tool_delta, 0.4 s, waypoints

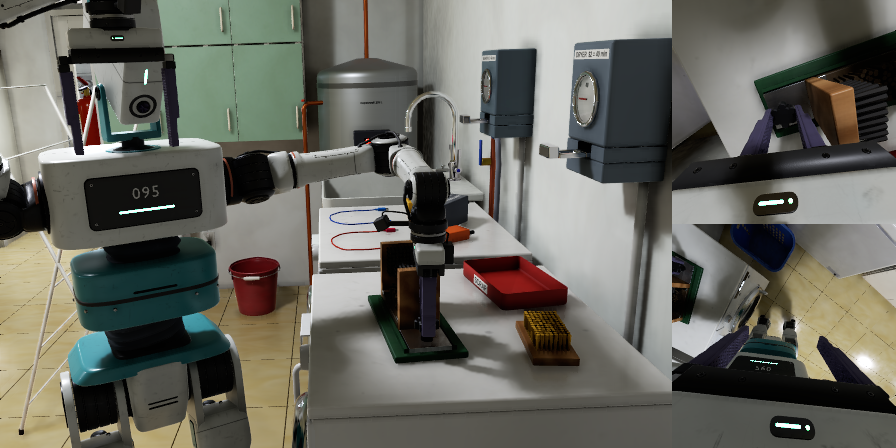R -323 106 926, 0 100 0, -89 0 -46, 128. L 156 477 1048, 0 100 0, 6 0 100, 41. Base. Camera 533, -1 26 97, 100 3 0

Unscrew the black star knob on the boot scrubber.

R500500500 L502500501500500397490 B500500500
